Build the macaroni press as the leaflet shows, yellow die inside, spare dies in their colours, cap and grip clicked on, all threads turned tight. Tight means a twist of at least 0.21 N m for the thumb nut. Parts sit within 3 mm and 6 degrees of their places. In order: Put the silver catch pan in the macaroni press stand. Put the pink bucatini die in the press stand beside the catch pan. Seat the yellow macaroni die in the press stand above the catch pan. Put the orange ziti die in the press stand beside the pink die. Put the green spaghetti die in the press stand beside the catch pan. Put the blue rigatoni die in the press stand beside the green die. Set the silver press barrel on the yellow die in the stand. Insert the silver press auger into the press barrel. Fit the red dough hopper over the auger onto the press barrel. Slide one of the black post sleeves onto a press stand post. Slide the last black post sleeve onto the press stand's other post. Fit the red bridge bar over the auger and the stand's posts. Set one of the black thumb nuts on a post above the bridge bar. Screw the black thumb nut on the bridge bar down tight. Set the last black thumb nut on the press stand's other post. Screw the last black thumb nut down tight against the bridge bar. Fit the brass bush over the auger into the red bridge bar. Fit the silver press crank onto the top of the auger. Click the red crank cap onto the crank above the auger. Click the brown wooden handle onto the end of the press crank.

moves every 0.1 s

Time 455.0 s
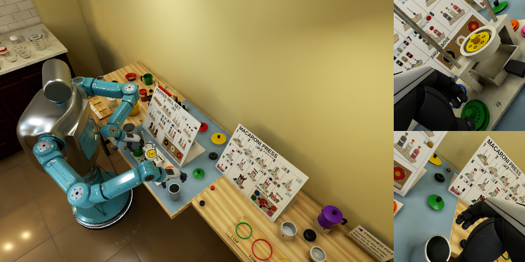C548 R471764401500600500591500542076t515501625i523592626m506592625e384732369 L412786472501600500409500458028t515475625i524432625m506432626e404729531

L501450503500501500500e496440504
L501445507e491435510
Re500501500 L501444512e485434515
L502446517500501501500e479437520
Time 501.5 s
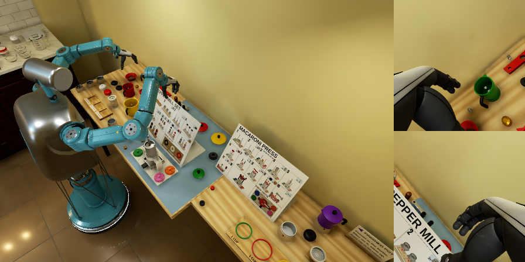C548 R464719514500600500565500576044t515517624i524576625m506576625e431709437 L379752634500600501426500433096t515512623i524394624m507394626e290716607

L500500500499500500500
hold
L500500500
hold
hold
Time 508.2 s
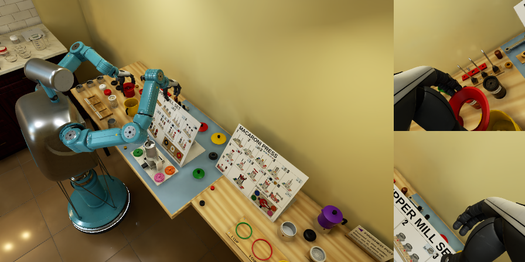C548 R468719506500600500568500573044t515517624i524576625m506576625e431709430 L393744561501600500445500416084t515503625i524404626m506404625e327700590

B509489448
B510487439
B511485433
L500499499 B512483428
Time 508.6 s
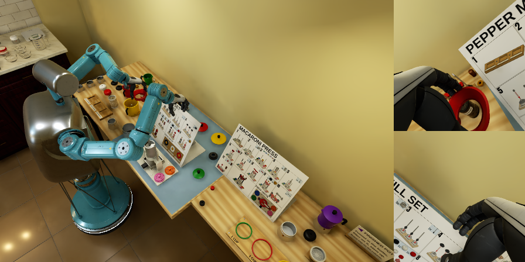C548 R478719474500600500580500559044t515517624i524576625m506576625e428709406 L415744542501600500431500427084t515503625i524404626m506404625e354700583

B512483425
B512483424
B512483425
B511484429
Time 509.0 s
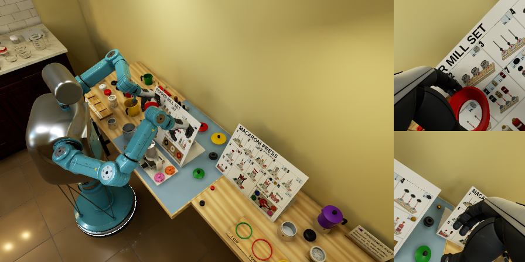C548 R482719431500600500592500540044t515517624i524576625m506576625e418710377 L436743511500600500416500445084t515503625i524404626m506404625e386700565

B510486435
B509488443
B508489452
B506491462
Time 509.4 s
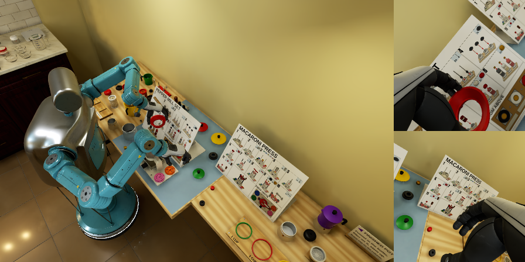C548 R478719398500600500597500523044t515517624i524576625m506576625e405710356 L447743485500600500408500461084t515503625i524404626m506404625e408700547

B504494473
Lt501491501 B502497486
hold
hold
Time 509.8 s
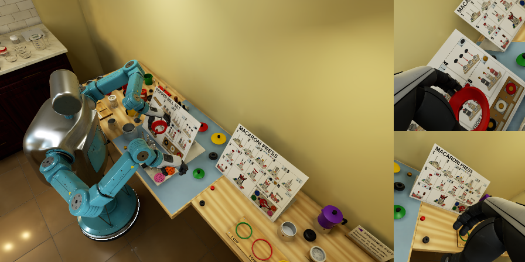C548 R476719388500600500598500517044t515517624i524576625m506576625e401710350 L449743477500600500406500466084t515503625i524404626m506404625e413700541

hold
hold
hold
L500491500e496490499
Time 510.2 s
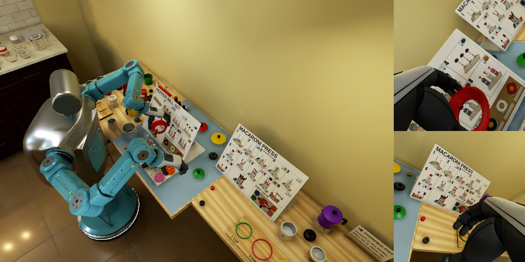C548 R476719388500600500598500518044t515517624i524576625m506576625e401709350 L449743477500600499406500465084t515503625i524404626m506404625e413700541

L499480499e492480496
L497468495e489473492
L494461490500499500500e486468487
L490462484500498500500e485467480
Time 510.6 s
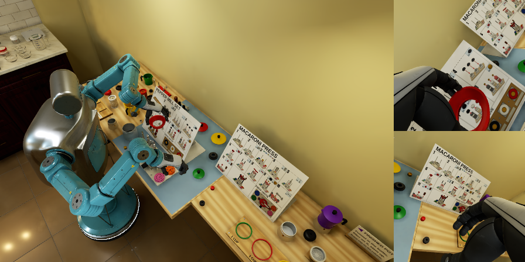C548 R476719388500600500598500518044t515517624i524576625m506576625e401709350 L448729474500600499406500465084t515503625i524404626m506404625e409689538

L487469478500497500500e485469475
L484481472500497500500e490477470
L482491469500497500500e495486468
L481504469500497500500e499494468
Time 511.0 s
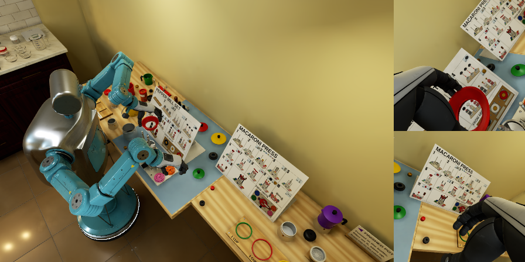C548 R476719388500600500598500517044t515517624i524576625m506576625e401709350 L441723463500600500408500461084t515503625i524404626m506404625e404679527

L483513471500497500500e497495470
L489518480e495494478
L494519490500499500500e498498489
L498520497e503503496
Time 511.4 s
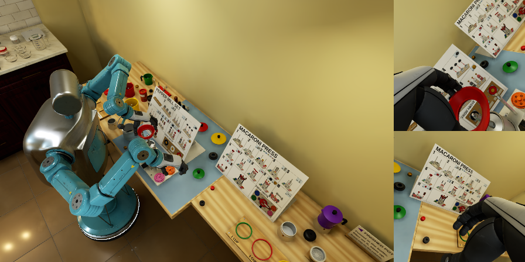C548 R476719388500600500598500518044t515517624i524576625m506576625e401710350 L436730456500600500409500458084t515503625i524404626m506404625e403678518

L500520500
L500513500
hold
hold
hold
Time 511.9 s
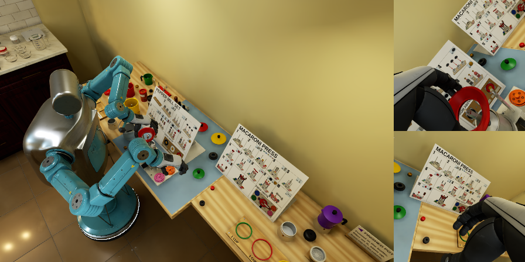C548 R476719388500600500598500518044t515517624i524576625m506576625e401709350 L436735456500600500409500458084t515503625i524404626m506404625e405679517

L501511501500500501500
L502523501499499501500
L502529501499499501500
L502527500499500501500
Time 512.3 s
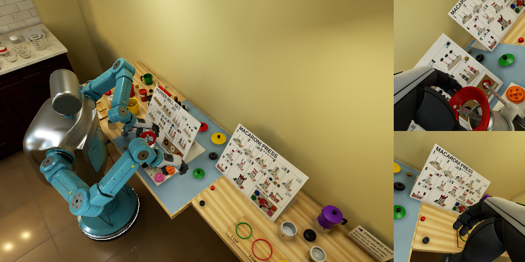C548 R476719388500600500598500518044t515517624i524576625m506576625e401709350 L437744456499600499410499457084t515503625i524404626m506404625e407683517

L501521500
L500514500
L500509500
L500506500
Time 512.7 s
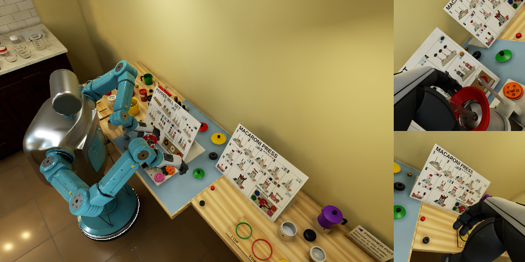C548 R476719388500600500598500517044t515517624i524576625m506576625e401709350 L437749456499600499409498458084t515503625i524404626m506404625e409686517

L500506500
L500507500
L500505500
hold
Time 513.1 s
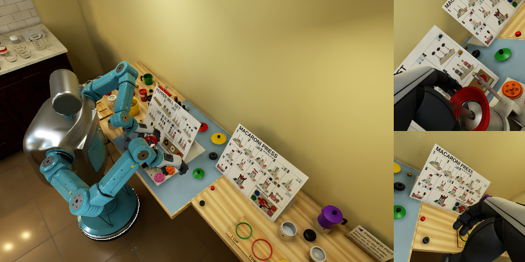C548 R476719388500600500598500518044t515517624i524576625m506576625e401709350 L437751456499600499409498458084t515503625i524404626m506404625e410687517

hold
Lt500496500i500502500m500503500
Lt500501500i500501500m500501500
Li500499500m500499500
Lt500501500i500498500m500498500
Lt500501500i500497500m500497500
Lt500502500i500497500m500497500
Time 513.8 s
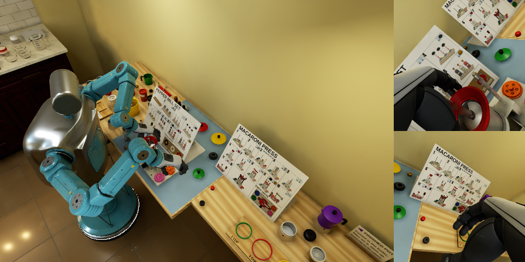C548 R476719388500600500598500518044t515517624i524576625m506576625e401709350 L437752456499600499409498458090t515506624i524401625m506402625e410687517

Lt500505499i500495500m500494500
Li500495500
Lm500496500
hold
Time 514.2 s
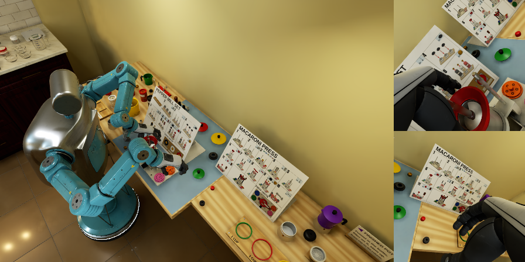C548 R476719388500600500598500518044t515517624i524576625m506576625e401709350 L437752456499600499409498458096t515510623i524398625m506396625e410687517

hold
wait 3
L500495500e497495500
L500486500e494491501
L500473500
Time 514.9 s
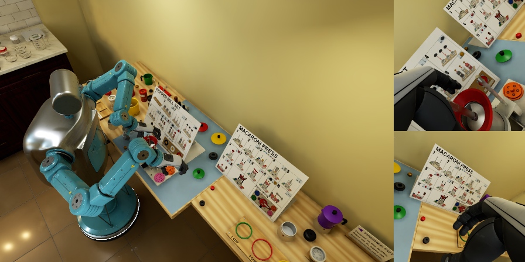C548 R476719388500600500598500517044t515517624i524576625m506576625e401709350 L437748456499600499409498458096t515510623i524398626m506396625e409685517

L500461500
L500459501t500491501i500503500m500505500
L500465501t500485501i500509500m500511500
L503475506500502500500t500485501i500509500m500512500
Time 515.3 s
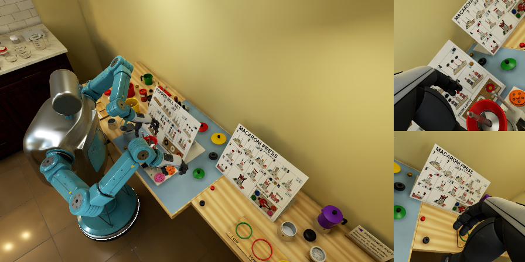C548 R476719388500600500598500517044t515517624i524576625m506576625e401709350 L437732456499600499409498458080t515500625i524405627m506403625e405680518

L507482514500506500500t500488500m500512500
L512484525500511500500t500488500i500507499m500512500
L517484536500515500500t500487500i500509499m500512500e495501544
L520485543500518500500t500488500i500510500m500512500
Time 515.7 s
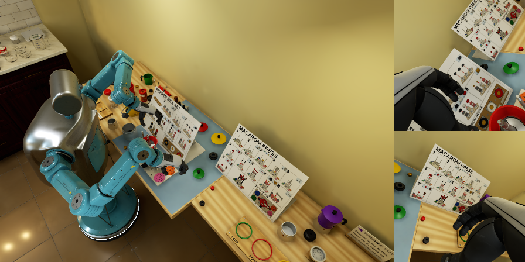C548 R476719388500600500598500518044t515517624i524576625m506576625e401709350 L443725468498600499403498474054t515485625i524415625m506418625e404679531

L521486546500519499500t500490500i500511500m500512500
L522488546500520499500t500492500i500512500m500512500
L522490546501520500500t500498500i500512500m500505500
L522493546501520500500t500497500i500506500m500504500
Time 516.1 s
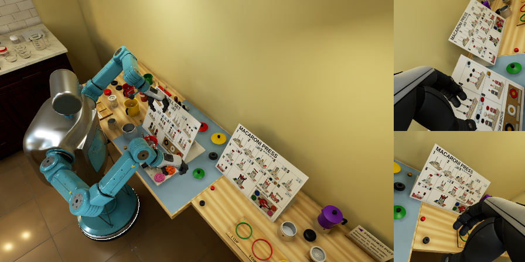C548 R476719388500600500598500518044t515517624i524576625m506576625e401709350 L452720487499600499400499503033t515477625i524429626m506430626e401686552

L521494546500519500500t500500499i500501500e488520537
L521496547500519500500t500495499i500501499m500504499e487519533
L522499547501520499500t500499500i500502500m500501500e490520527
L522502546501520499500t500498500i500503500m500501500e492521523
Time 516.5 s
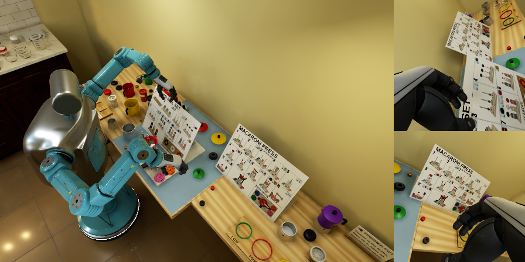C548 R476719388500600500598500518044t515517624i524576625m506576625e401709350 L461719507499600500405499530028t515474624i524431625m506432625e396695566

L522505546500520500500t500495499i499504499m500503499
L522508546500520500500t500501500i500501500m500499500
L522514546500520499500t500501500i500499500
L521520545501520499500t500503501
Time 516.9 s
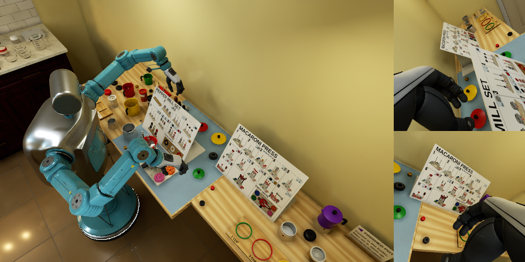C548 R476719388500600500598500518044t515517624i524576625m506576625e401709350 L471724526499600499417500556027t515474624i524432625m506432625e395704573

L520527544501519500500
L518535539501517500500
L515543532500514499500e505519502
L511548523500510499500
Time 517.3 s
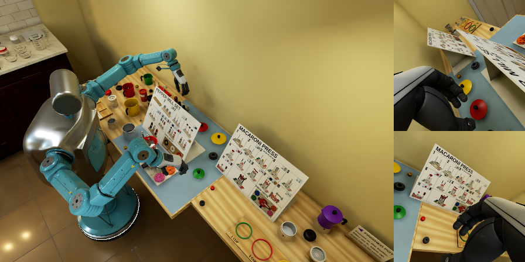C548 R476719388500600500598500517044t515517624i524576625m506576625e401709350 L478739541500600499432500573029t515475625i524432625m506431625e398712573

L508550515501507500500
L504545508501504500500
L502534503
L500521501
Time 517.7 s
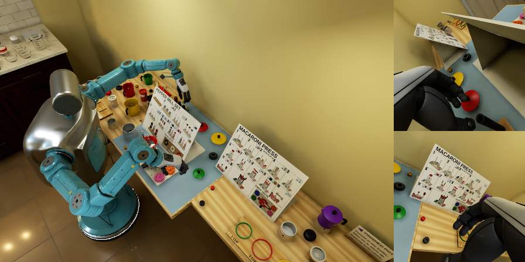C548 R476719388500600500598500518044t515517624i524576625m506576625e401709350 L479756544499600500435500576029t515475625i524432625m506431625e398720575

L499509500
hold
hold
hold
L500505500500503500500
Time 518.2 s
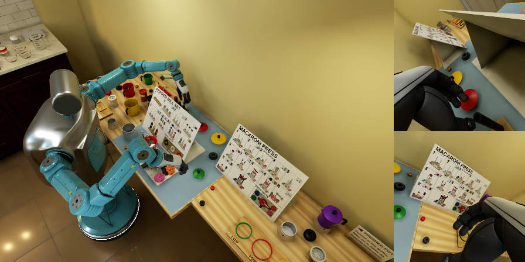C548 R476719388500600500598500518044t515517624i524576625m506576625e401709350 L479757544500600500436500577029t515475625i524432625m506431625e397721575

L500511499500505500500
L500518499500507500500
L500522499500508499500t500496500i500502500m500503500
L500521500t500494500i500504500m500505500e501506500
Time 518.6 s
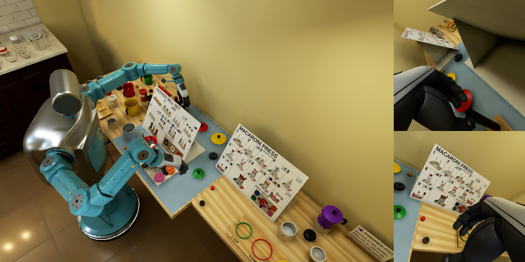C548 R476719388500600500598500518044t515517624i524576625m506576625e401709350 L479765544500600500444500583026t515473625i524432625m506433625e398725575

L500517500500502500500t500494500i500504500m500505500
L500509500t500495500i500504500m500505500
Lt500495500i500504500m500505500
Lt500495500i500505500m500505500
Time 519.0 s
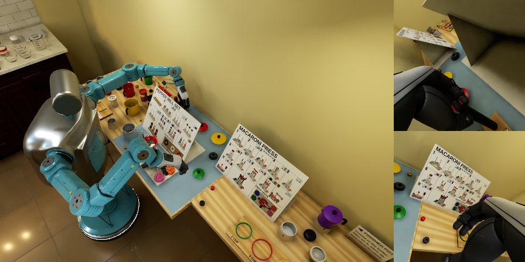C548 R476719388500600500598500517044t515517624i524576625m506576625e401710350 L479768544500600500444500583014t515467625i524438625m506439625e398726575

Lt500495500i500505500m500505500
Lt500499500i500501500m500501500
Lt500495498i499501499m500502499
Lt500493497i499501499
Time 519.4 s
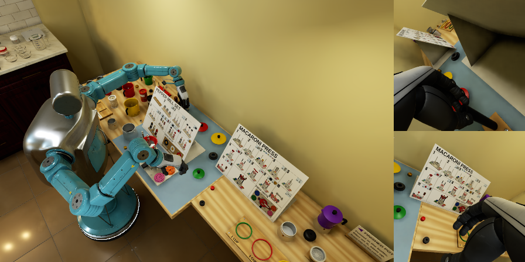C548 R476719388500600500598500518044t515517624i524576625m506576625e401710350 L479768544500600500444500583012t515466625i524439625m506441626e398726575

Lt500492497i499503499m500504498
Lt500493498i500504499
L500496500t500494499
L500489500
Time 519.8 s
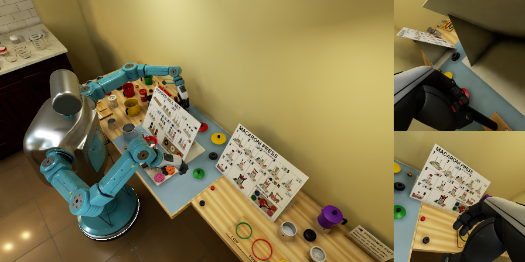C548 R476719388500600500598500518044t515517624i524576625m506576625e401710350 L479767544500600500444500583011t515466624i524439625m507441625e398726575

L500483500
L500480500
L500474500
L500467500
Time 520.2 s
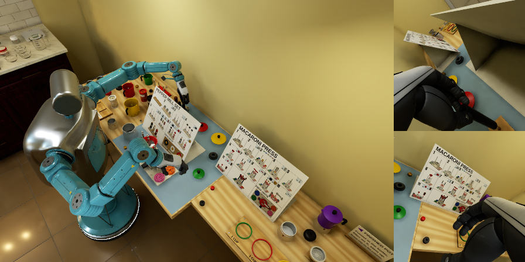C548 R476719388500600500598500518044t515517624i524576625m506576625e401710350 L479758544500600500444500583011t515466625i524439625m507441625e399722574

L500458498
L501450495500499500500e507475489
L502445491500497500500e507471486
L503444485500496500500e509470482
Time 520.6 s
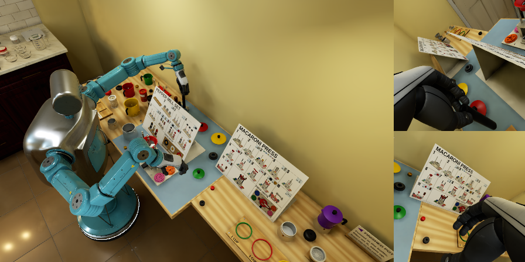C548 R476719388500600500598500517044t515517624i524576625m506576625e401710350 L480737541500600500442501582011t515466625i524439625m507441625e401713570

L504447479500495500500
L505449474500493500500
L505452469500492500500
L504454465500491500500
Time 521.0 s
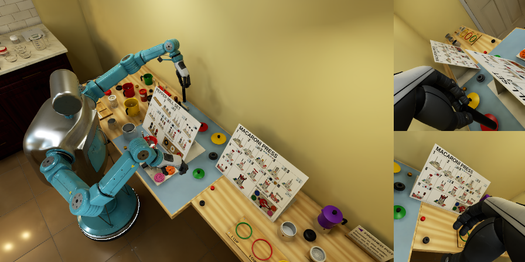C548 R476719388500600500598500517044t515517624i524576625m506576625e401709350 L482716530500600499434500575011t515466625i524439625m507441625e405701559

L503457462501489500500
L501460459501487500500
L498463456500486500500e499473471
L495465454500486499500
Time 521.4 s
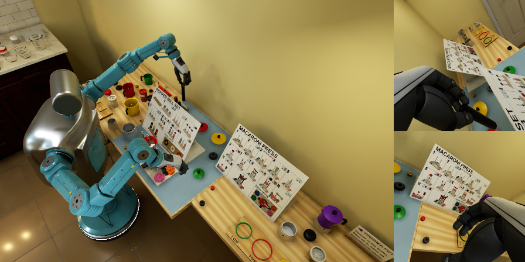C548 R476719388500600500598500517044t515517624i524576625m506576625e401709350 L481699512500600500421500562011t515466625i524439625m507441625e407690546

L491468453500485499500
L486472452500483500500
L480476453499481500500
L473479454499481500500e486478485
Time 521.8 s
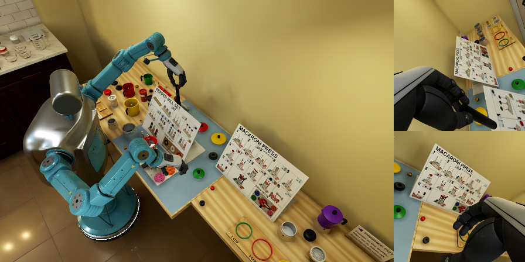C548 R476719388500600500598500517044t515517624i524576625m506576625e401709350 L474688492500600500408500540011t515466625i524439625m507441625e404681536

L466484457500481500500e483477487
L460489461500480500500
L456494465499480500500
L452499470499481500500
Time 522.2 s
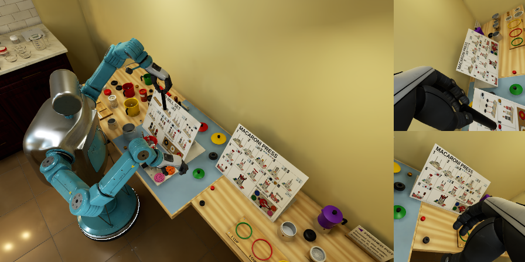C548 R476719388500600500598500518044t515517624i524576625m506576625e401709350 L457684477501600500401500513011t515466625i524439625m507441625e397672532

L449504475499483500500e479482497
L448510480500484500500e478483498
L450517484500485501500e481486500
L455523488499487501500
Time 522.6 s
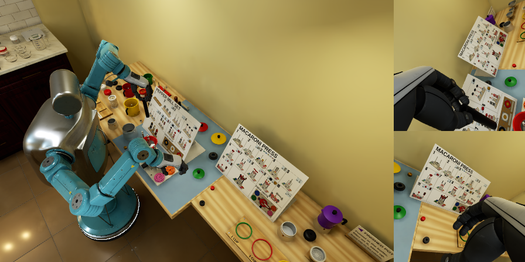C548 R476719388500600500598500518044t515517624i524576625m506576625e401709350 L436689469501600500400501491011t515466625i524439625m507441625e388665531

L465528492499490501500
L479532496500494501500
L490532498500497501500
L497528500
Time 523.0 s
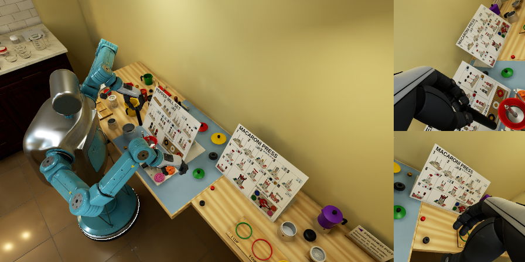C548 R476719388500600500598500518044t515517624i524576625m506576625e401709350 L428702467500600500402500483011t515466625i524439625m507441625e387665533

L499520500
L500509500
Lt501493498
hold
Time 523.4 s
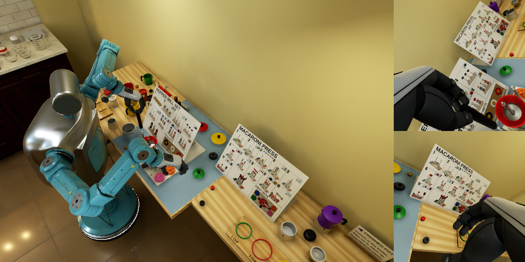C548 R476719388500600500598500517044t515517624i524576625m506576625e401709350 L428706467500600500402500483011t515465625i524439625m507441625e388666534

hold
L499511501499500500500
L499520501499500499500e510510507
L499520501499500499500e511510506
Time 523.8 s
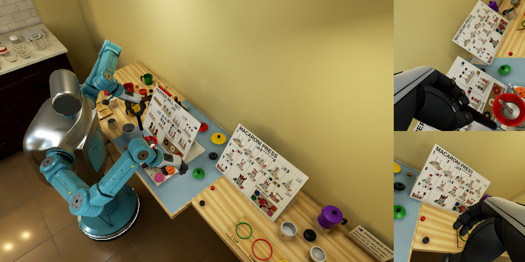C548 R476719388500600500598500517044t515517624i524576625m506576625e401710350 L427711467501600499401501483011t516465625i524439625m507441625e390668536

L500513501
L499508500
L499506500
L501507500
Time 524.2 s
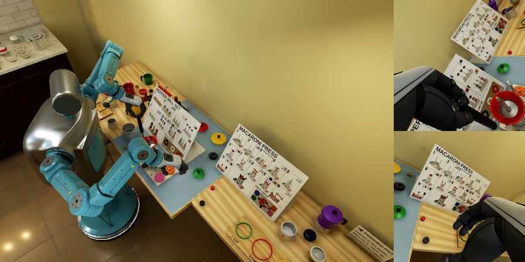C548 R476719388500600500598500518044t515517624i524576625m506576625e401709350 L427714467501600499401501483011t516465625i524439625m507441625e392669537

L501507500
L500505500
hold
hold
hold
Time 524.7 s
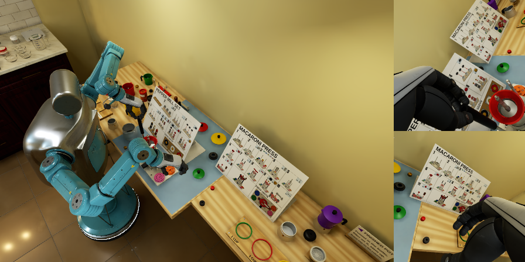C548 R476719388500600500598500518044t515517624i524576625m506576625e401709350 L427716467501600499402501483011t516465625i524439625m507441625e393670537

L500508500
L500517500
L500528500
L500535500
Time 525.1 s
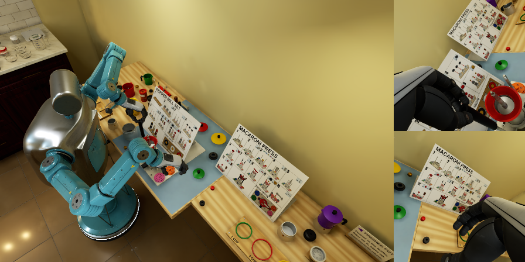C548 R476719388500600500598500518044t515517624i524576625m506576625e401709350 L427725467501600499402501483011t516465625i524439625m507441625e395672537

L500539500
L500540500e510509497
L500540500e510509495
L500539500e512510494
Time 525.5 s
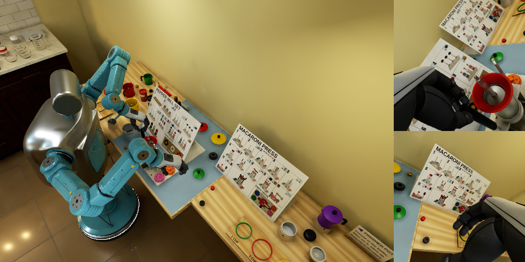C548 R476719388500600500598500517044t515517624i524576625m506576625e401710350 L427742467501600499402501483010t516465625i524439625m507441625e399676535

L500531500
L500522500
L500512500
hold
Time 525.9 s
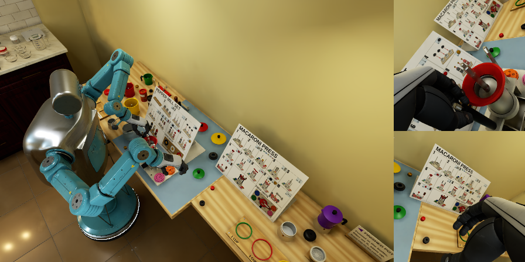C548 R476719388500600500598500518044t515517624i524576625m506576625e401709350 L427749467501600499402501483010t516465625i524439625m507441625e403679533

Lt500493498m500502499
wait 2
Lt500497499i500502500m500501500
Lt501500500i500501500m500501500
Lt500501500i500499500m500499500
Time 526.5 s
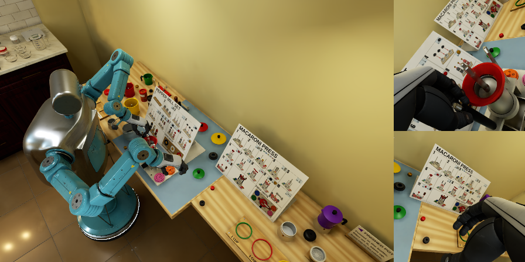C548 R476719388500600500598500517044t515517624i524576625m506576625e401709350 L427749467501600499402501483011t516466625i524439625m507441625e403679534

Lt500502500i500498500m500498500
Lt500502500i500497500m500497500
Lt500503500i500496500m500497500
Lt500506500i500492500m500494500
